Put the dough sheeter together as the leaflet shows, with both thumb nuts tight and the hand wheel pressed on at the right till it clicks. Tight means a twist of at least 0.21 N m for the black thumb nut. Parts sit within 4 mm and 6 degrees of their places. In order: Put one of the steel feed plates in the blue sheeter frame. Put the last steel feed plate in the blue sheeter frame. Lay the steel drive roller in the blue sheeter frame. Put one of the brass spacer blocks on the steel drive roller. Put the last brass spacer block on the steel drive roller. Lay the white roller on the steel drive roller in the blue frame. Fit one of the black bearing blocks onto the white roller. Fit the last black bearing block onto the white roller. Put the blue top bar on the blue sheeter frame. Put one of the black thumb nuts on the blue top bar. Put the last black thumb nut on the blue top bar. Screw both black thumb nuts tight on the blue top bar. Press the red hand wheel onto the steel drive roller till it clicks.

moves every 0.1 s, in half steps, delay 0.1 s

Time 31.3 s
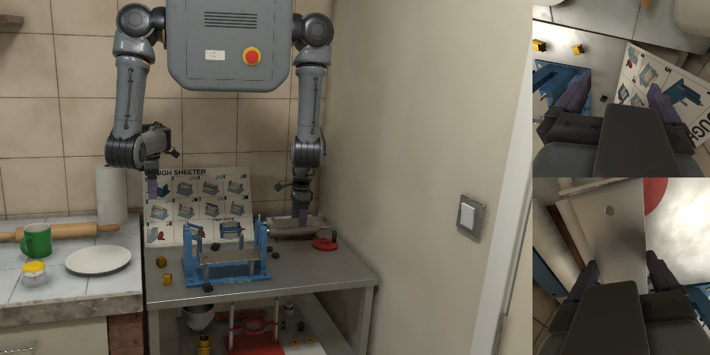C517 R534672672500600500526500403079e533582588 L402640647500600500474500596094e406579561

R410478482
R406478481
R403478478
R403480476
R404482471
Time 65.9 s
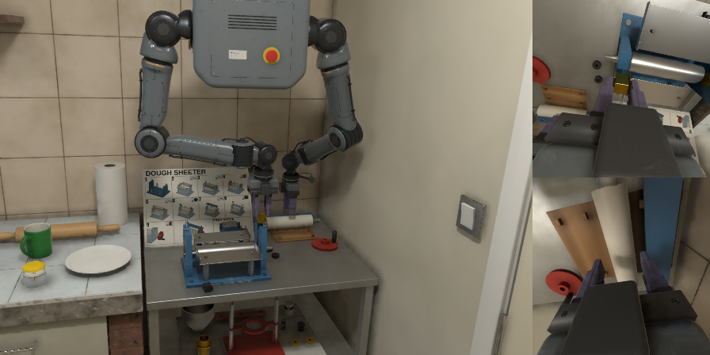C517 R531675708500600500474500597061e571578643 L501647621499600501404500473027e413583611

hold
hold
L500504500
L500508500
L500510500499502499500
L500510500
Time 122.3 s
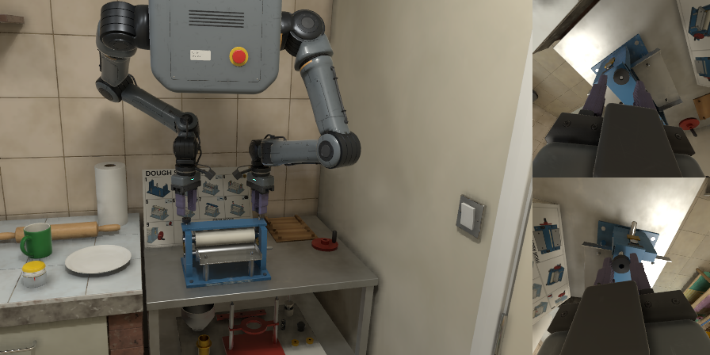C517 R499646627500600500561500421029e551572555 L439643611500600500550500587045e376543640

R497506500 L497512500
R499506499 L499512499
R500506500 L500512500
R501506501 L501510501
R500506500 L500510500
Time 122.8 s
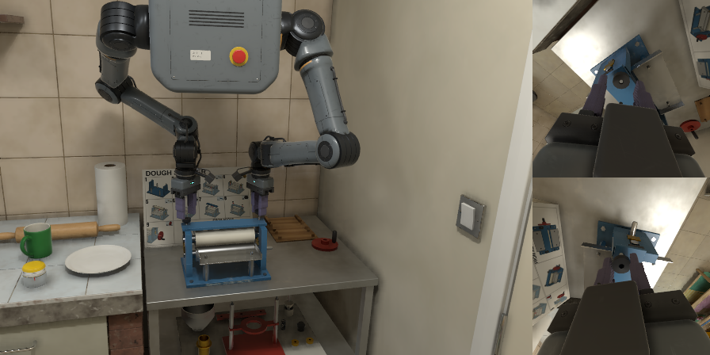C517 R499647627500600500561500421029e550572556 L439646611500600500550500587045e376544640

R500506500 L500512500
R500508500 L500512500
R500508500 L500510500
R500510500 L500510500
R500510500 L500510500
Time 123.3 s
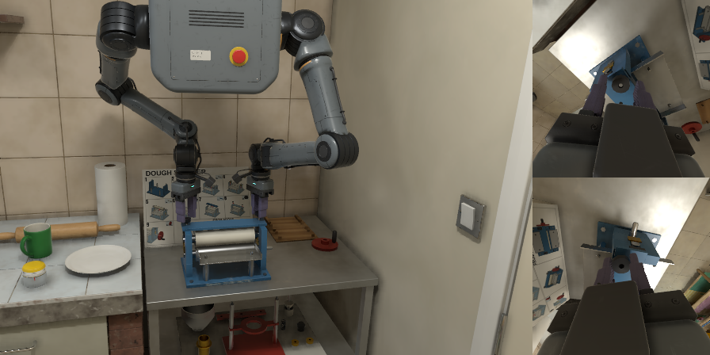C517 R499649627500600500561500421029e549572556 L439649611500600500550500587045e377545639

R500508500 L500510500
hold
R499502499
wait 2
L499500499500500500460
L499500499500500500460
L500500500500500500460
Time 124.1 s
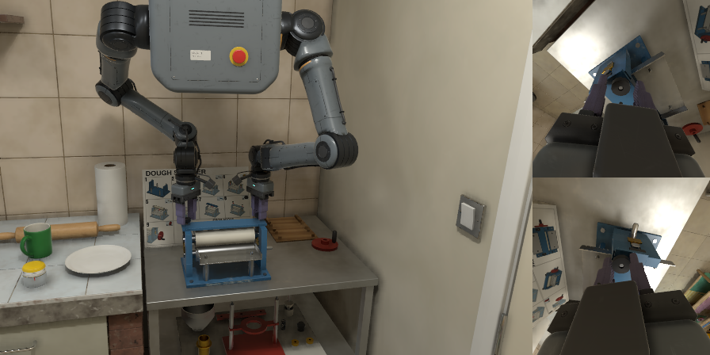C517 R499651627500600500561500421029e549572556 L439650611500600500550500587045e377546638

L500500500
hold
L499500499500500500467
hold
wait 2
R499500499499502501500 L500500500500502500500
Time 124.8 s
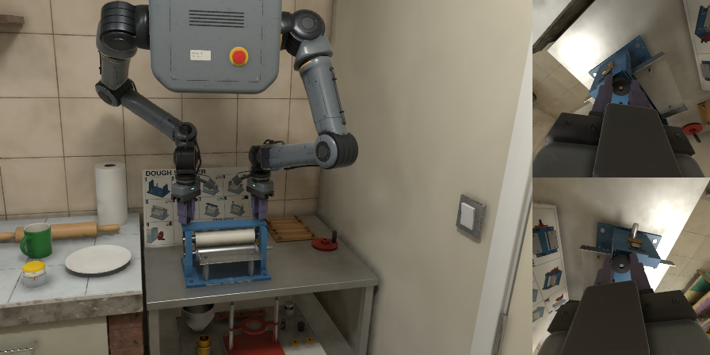C517 R499651627500600500561500421029e549572556 L439650611500600500550500587028e377546638

L500500500500504500500
R500500500500502500500
hold
hold
R500500500500500500514 L500500500500500500515
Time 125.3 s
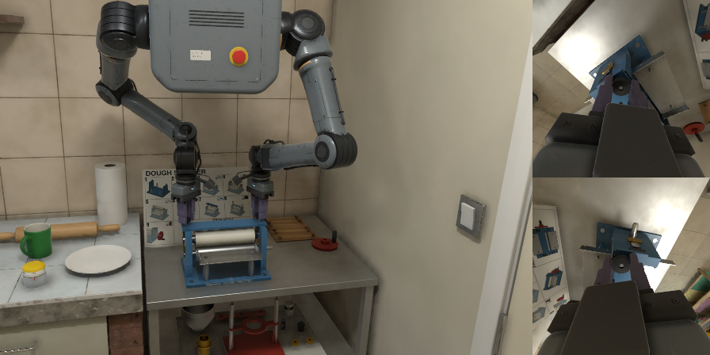C517 R499651627500600500560500420029e548572555 L439650611500600500551500586028e377546639

R500500500500500500510 L500500500500500500510
hold
hold
hold
hold
R500500500500484500500 L500500500500484500500
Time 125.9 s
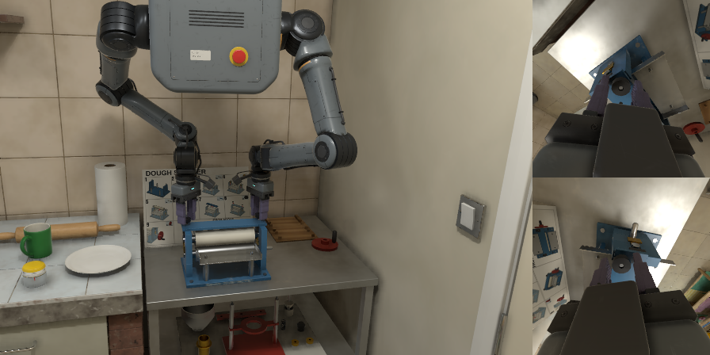C517 R499651627500600500560500420039e548572555 L439650611500600500551500586038e377546639

R500500500500442500500 L500500500500442500500
R500500500500408500500 L500500500500408500500
R500500500500398500500 L500500500500396500500
R500498500500396500500 L500502500500396500500
R500500500500396500500 L500502500500396500500
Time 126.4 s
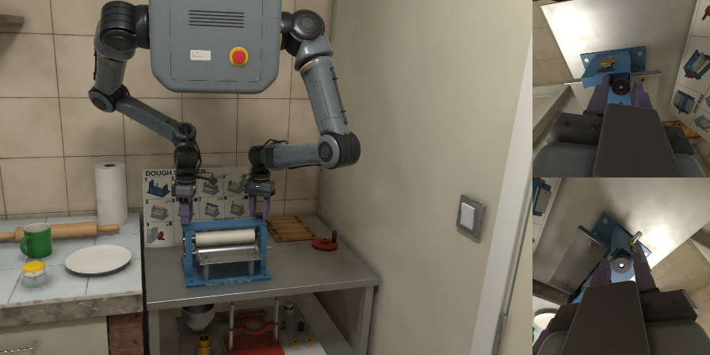C517 R499651627500600500597500476039e552572558 L439650611500600500485500599038e371553630

R500500500500396500500 L500500500500394500500
R500500500499396501500 L500500500500394500500
R500500500499396501500e504508528 L500500500500396500500
R499500501500396500500 L500500500501396501500
R501500501499396499500 L501500501501396501500
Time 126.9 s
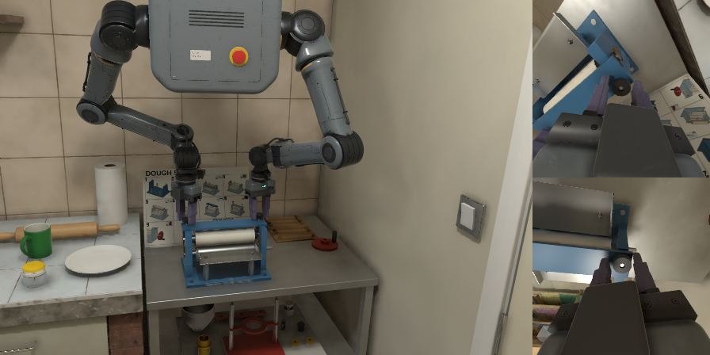C517 R499650627500600500572500570039e556574566 L439650611500600500408500540038e366561617

R500502497499396499500 L500500500500396500500
R497502497500396500500 L497500500500396500500
R501500501500398500500 L500500500500396500500
R500500500499396501500 L500500500500394500500
R499500499499396501500 L500500500500394500500
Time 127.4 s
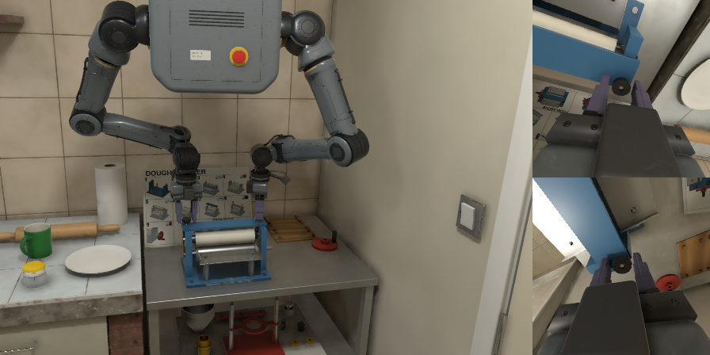C517 R499650627500600501490499599039e562574577 L439650611500600500412500453038e365566607

R501500501499396499500 L500500500500396500500
R500502500499396499500e521490566 L500502500500396500500
R499502499500398500500 L500502500500396500500
R501500499500398500500 L501500499500396500500e514520453
R501498501500396500500 L503498500500396500500
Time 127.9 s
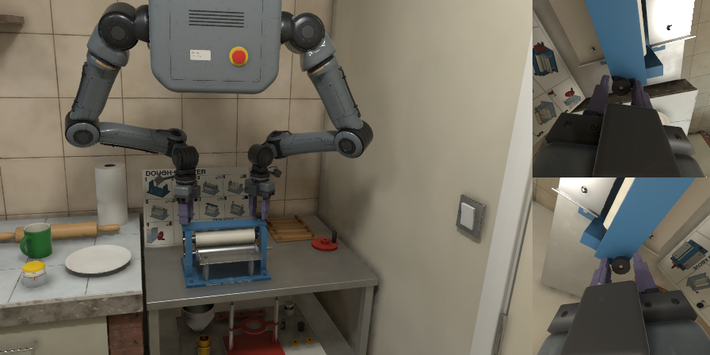C517 R499651627500600500407500536039e570570600 L439651611500600500502500400038e366573590

R499500501499396501500 L500498503500394500500
R500500500499396501500 L500500500500394500500
R500500500500396500500 L500502500500396500500
R500500500500396500500e503484538 L500500500500396500500e526510434
R500500500500396500500 L500500500500396500500
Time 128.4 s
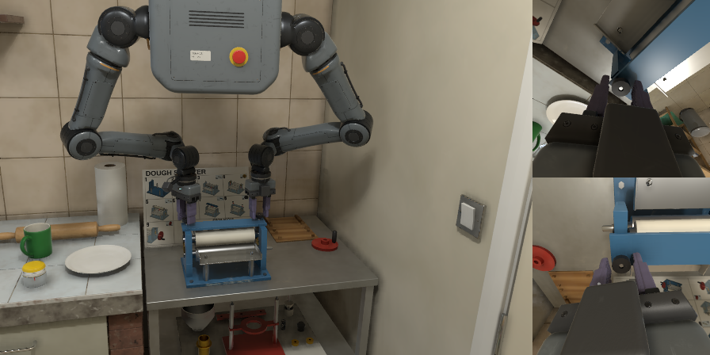C517 R499650627500600500419500441039e573565614 L439651611500600500586500448038e372577573

R500500500500394500500 L501500499500396500500
R500500500500394500500 L500498500500396500500
R500500500500396500500 L500498500500396500500e511496453
R500500500499396499500 L501498501501396501500
R499500501500412500500 L500500503501412501500
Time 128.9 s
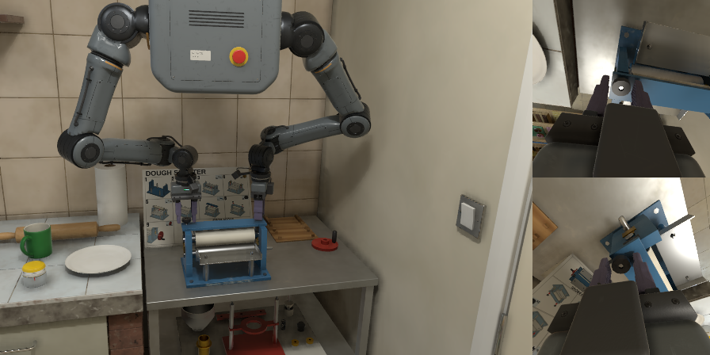C517 R499651627500600500507500400039e573560625 L439651611500600499589500545038e377577557

R500500500499452501500 L500500500500454500500
hold
hold
hold
R499500499500500500461 L500500500500500500461
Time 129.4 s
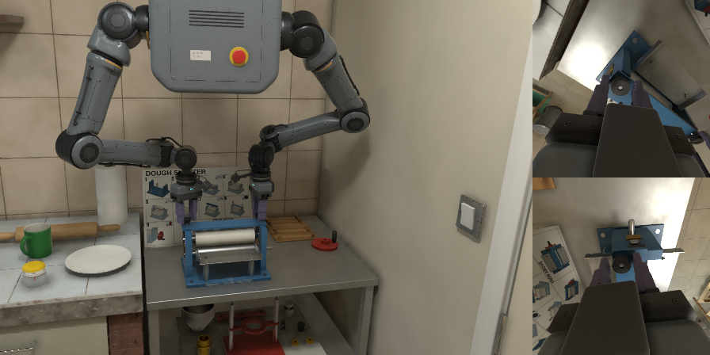C517 R499650627500600500537500407039e573559627 L439651611500600500572500570038e377577554

R500500500
hold
hold
hold
hold
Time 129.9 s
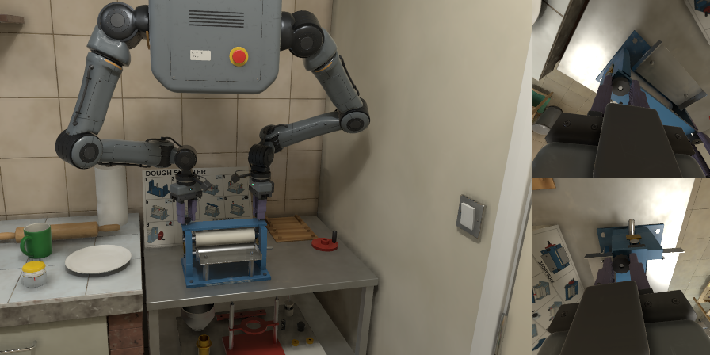C517 R499651627500600500537500407028e573559627 L439651611500600499571501570028e377577554

hold
hold
R500500500500518500500 L500500500501518499500
R500500500500558500500 L500500500501558499500
R500500500500590500500e501518463 L500500500500590500500e490506540
R500500500500602500500 L501500501500602500500
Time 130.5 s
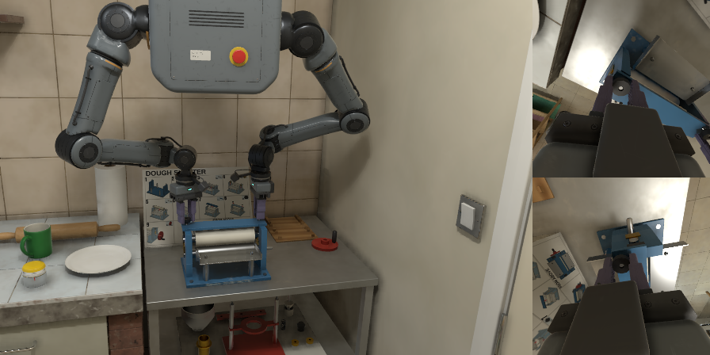C517 R499651627500600500509500400027e573561622 L439651611500600500589500546028e377578559

R500500500500604500500 L501500501501604499500
R499500499500604500500 L501500501501604499500
R499500499500604500500 L501500501500604500500e472496575
R499500499500604500500 L501500501501606499500
R500500497500602500500 L501500501501606499500
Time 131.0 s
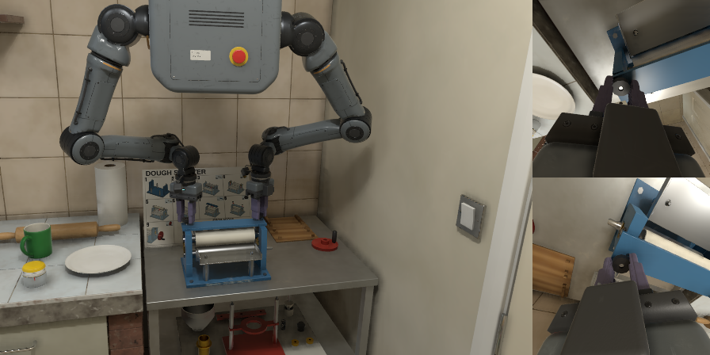C517 R499651628500600500421500438027e573566612 L439651611500600499588500452028e371577576

R499500499500604500500e491520448 L501500501500604500500
R499500499500604500500 L501500501500604500500
R499500499500604500500 L501500501501604499500
R499500499500604500500 L501500501501604499500
R497500497500602500500 L500500500500604500500
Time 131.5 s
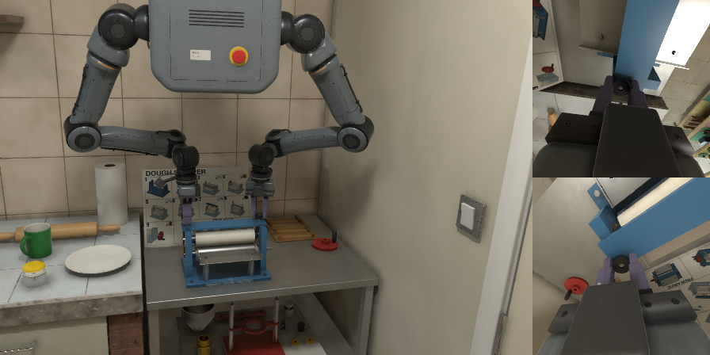C517 R499651628500600500405500532027e570570598 L439651611500600500507500400028e366572593

R497500497500602500500e472520430 L500500500500604500500
R497500497500604500500 L500500500501604499500
R497500497500604500500 L500500500500604500500
R497500497499604501500 L500500500500604500500
R496500499499604501500 L500500500501604499500
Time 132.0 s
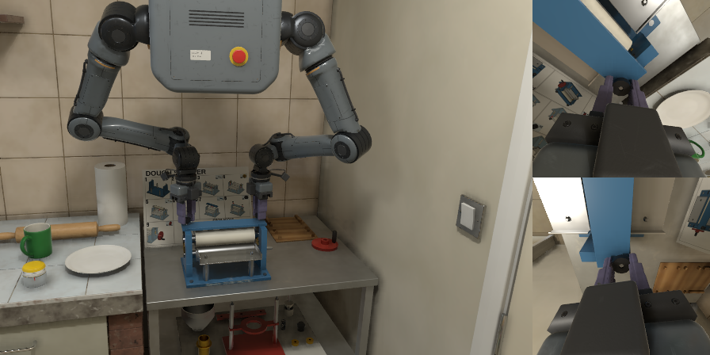C517 R499651628500600500475500597027e562574579 L439651611500600500420500440028e365566607

R496500499500604500500 L500500500500604500500
R496500499500604500500 L500500500500604500500e506474552
R497500500499604501500 L500500500501604499500
R497500500500604503500 L500500500500604500500
R497500500500604500500 L500500500500602500500
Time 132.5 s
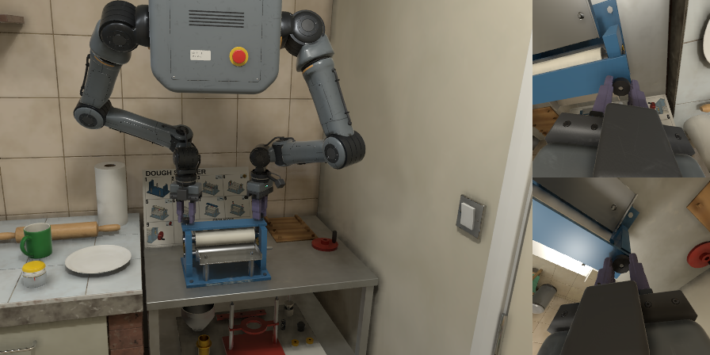C517 R499651627500600500568500574027e555573564 L439651611500600500406500534028e367559620

R497500500500604500500 L500500500500602500500
R497500500501604501500 L500500500500604500500
R497500500501604501500 L500500500500604500500
R497500500500602500500 L500500500500604500500
R499500501500604500500 L500500500500604500500
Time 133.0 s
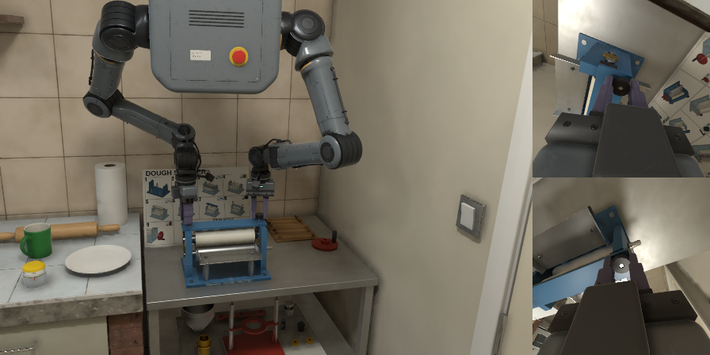C517 R499651627500600500599500484027e551572557 L439651611500600500477500597028e372552632

R499500501500604500500 L500500500500604500500
R500500500500586500500 L500500500500588500500
R500500500500546500500 L500500500500548500500
hold
hold
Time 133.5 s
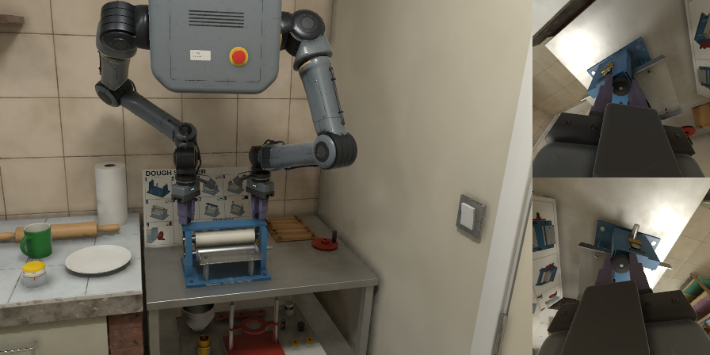C517 R499651627500600500565500424027e548572555 L439651611500600500546500589028e377546638

R500500500500500500514 L500500500500500500514
R500500500500500500512 L500500500500500500511
hold
hold
hold
hold
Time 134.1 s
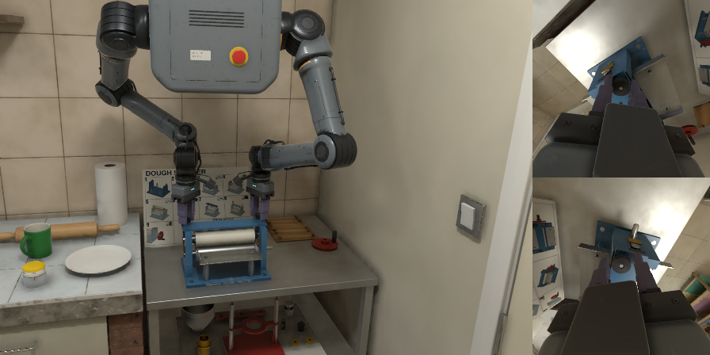C517 R499651627500600500565500424041e548572555 L439651611500600500546500589036e377546638

R500500500500496500500 L500500500500496500500
R500500500500464500500 L500500500500464500500
R500500500500424500500 L500500500500422500500
R500500500500402500500 L500500500500400500500
R500500500500398500500 L500500500500396500500
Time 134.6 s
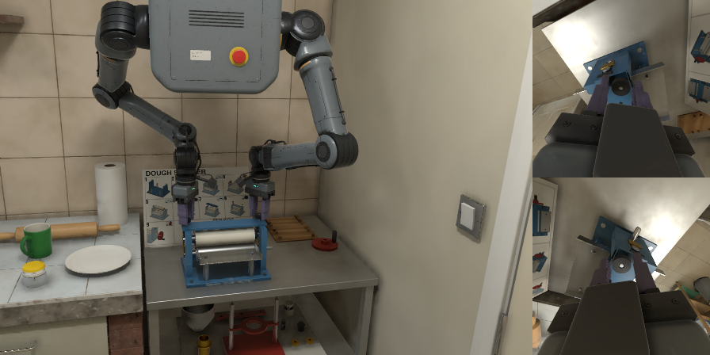C517 R499651627500600500589500454039e551572557 L439651611500600500508500600039e372551633

R500500500500398500500 L500500500500394500500
R500500500500398500500 L500502500500394500500
R500500500499398501500e509506525 L500502500500396500500
R499500501499398501500 L500500500500396500500
R500500503500400500500 L499500501500396500500
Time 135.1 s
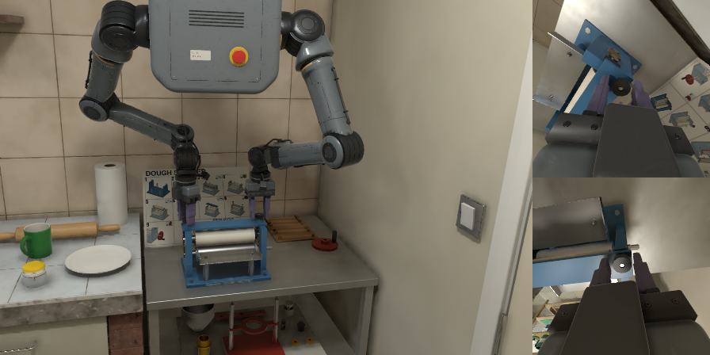C517 R499651627500600500587500549039e555573564 L439651611500600500420500560039e367559620

R500500500500400500500 L500500500501396501500
R500502500500398500500 L500500500501394501500
R499502499500398500500 L503500500500394500500e496522461
R500500500499400499500 L500500500500396500500
R500500500497400500500e513504550 L499500501500396500500
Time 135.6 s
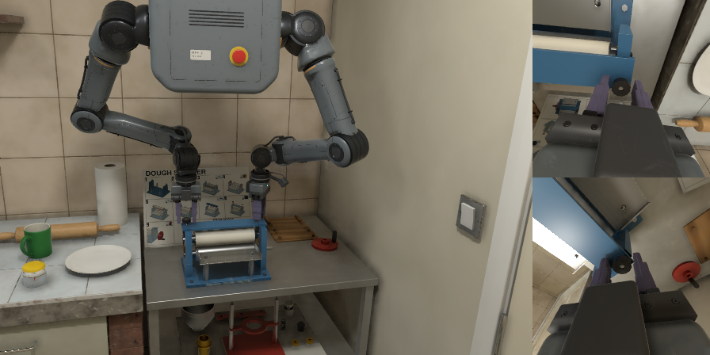C517 R499651627500600501508499600039e562574577 L439651611500600500406500465039e365565608

R499500499499398501500 L499500499500396500500
R500500500500398500500 L501500499500396500500
R501500501500398500500 L501500501500394500500
R500502500499398499500 L500502500500394500500
R500502500499400499500 L500500500500396500500
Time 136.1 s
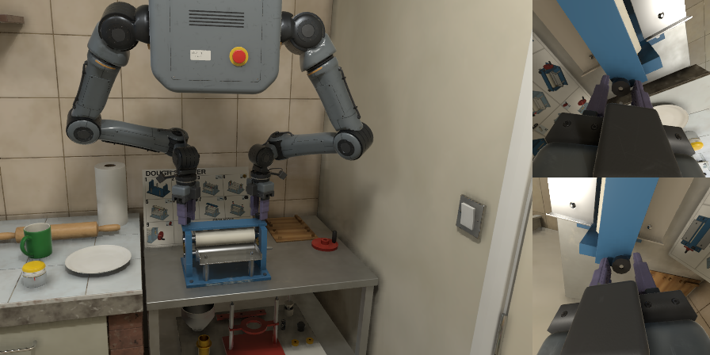C517 R499651627500600500428500569039e568572592 L439651611500600500470500405039e365570597

R500500500499398501500e516484553 L500500500500396500500
R500500500499398501500 L501500501500396500500
R501500499500398500500 L501500499500396500500e520516443
R500500500500398500500 L500500500500396500500
R500500500500398500500 L500500500500394500500
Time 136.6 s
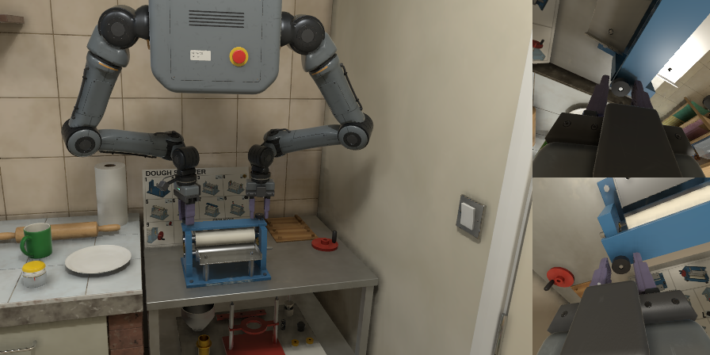C517 R499651627500600500405500469039e572566610 L439651611500600500571500430039e370576578

R499500501499398501500 L501500499500396500500
R500498500499398501500 L501500499500396500500e522504438
R500498500500398500500 L500498503500396500500
R500500500500400500500 L499498501501396501500
R500502500500434500500 L499500499501396501500
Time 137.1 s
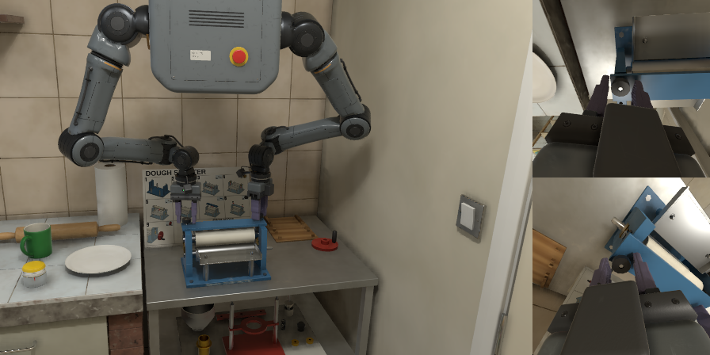C517 R499651627500600500472500404039e573561622 L439651611500600499597500523039e376578559

R500500500500474500500 L501498501501398499500
L501498501501432499500
hold
L499500501501498501500
hold
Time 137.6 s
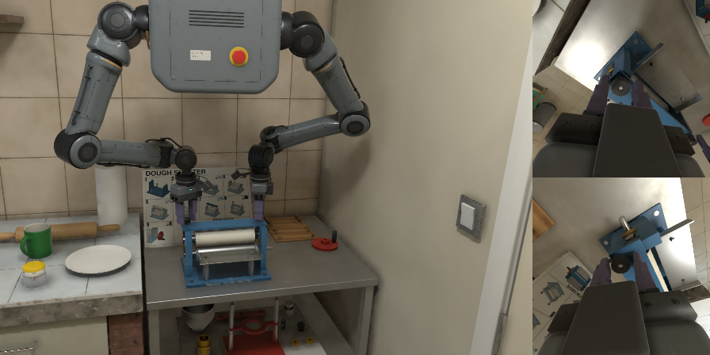C517 R499651627500600500493500400039e573561623 L439651611500600500567500575039e376576554

R500500500500500500461 L500500500500500500461
hold
hold
L501500499
hold
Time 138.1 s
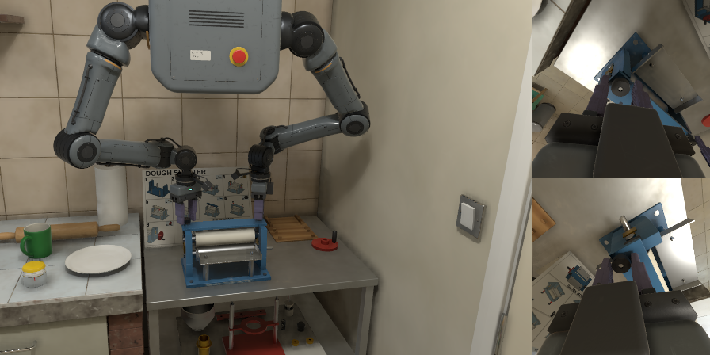C517 R499651628500600500492500400028e573561623 L439651611500600500566500575035e376576554

hold
R501500499500504500500 L501500499500504500500
R501500499500536500500 L501500499500536500500e498504517
R501500499500576500500 L503500500500576500500
R501500499500598500500e501518457 L501500501499598499500
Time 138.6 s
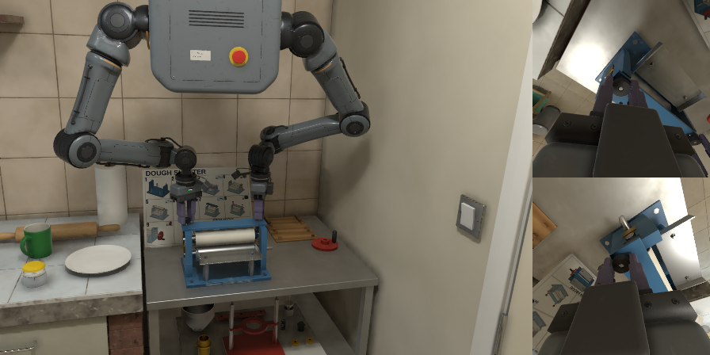C517 R499651628500600500473500404027e573562620 L439651611500600500580500560027e376577557

R500500497500602500500 L500500500500604500500
R500500497500602500500 L500500500500604500500e480500560
R500500497500602500500 L500500500500604500500
R500500497500604500500 L500500500500604500500
R500500497500604500500 L500500500500604500500
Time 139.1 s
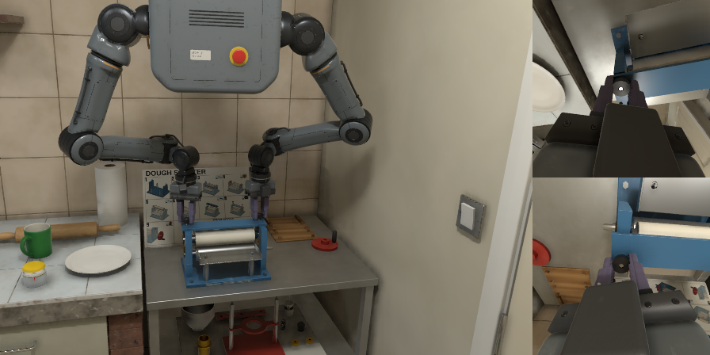C517 R499651628500600500405500468027e572567608 L439651611500600500595500468027e372577573

R500500497500602500500e488522445 L500500500500604500500
R497500497500602500500 L500500500500602500500e476484573
R497500497500602500500 L500500500500602500500
R497500497500602500500 L500500500500602500500
R497500497500602500500 L500500500500602500500
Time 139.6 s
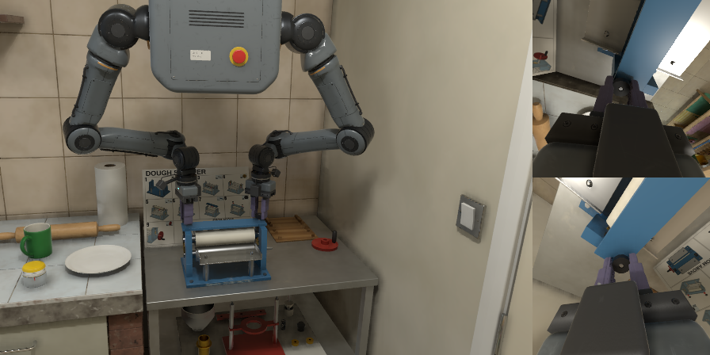C517 R499651628500600500421500561027e568572593 L439651611500600500525500403027e366573591

R497500497500602500500e466518425 L500500500500602500500
R497500497500604500500 L500500500500602500500
R496500499500604500500 L500500500500602500500
R496500499499602501500 L500500500500602500500
R496500499499602501500 L500500500500602500500
